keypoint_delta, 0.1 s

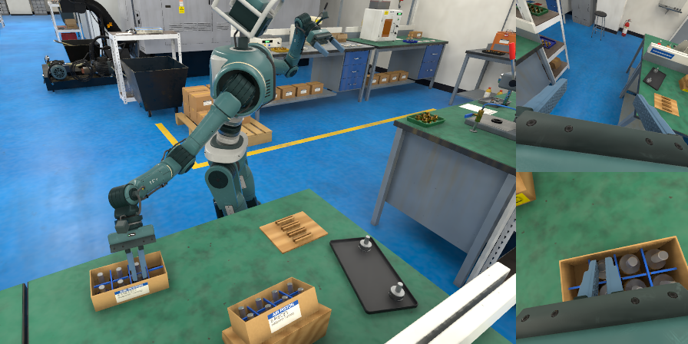R -282 670 589, 25 80 -55, -90 -2 -44, 13. L 339 239 1465, 62 48 -62, -72 4 -69, 110. Base. Camera 726, 2 51 86, 100 -4 0

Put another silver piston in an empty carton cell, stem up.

R500500500513500507486500493 B500500500
